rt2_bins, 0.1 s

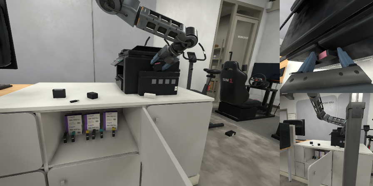R 723 -341 473, 82 3 -57, -25 -87 -42, 71. Camera 149 156 480, 81 -54 -24, -54 -84 5

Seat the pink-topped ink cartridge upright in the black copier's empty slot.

0 128 128 128 128 128 128 44
